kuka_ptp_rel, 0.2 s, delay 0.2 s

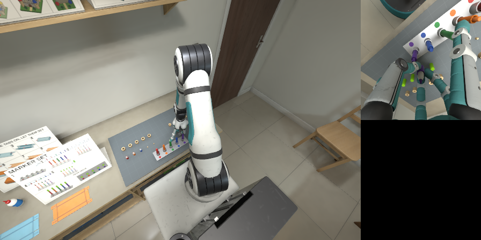R joints 21 39 123 1 19 -22, 450 -147 157, 0 1 -100, 100 0 0, 9, tips 0 -13 145, 97 -31 142, 7 10 144, -7 11 145, -90 -29 145. Torso joints 862. Base. Camera 4 145 1000, 50 -33 -80, -55 -84 0

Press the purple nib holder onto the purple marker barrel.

PTP_REL {A1 0.22, A2 0.09, A3 0.07, A4 0.06, A5 -0.17, A6 -0.28}
GRIP(0.0)
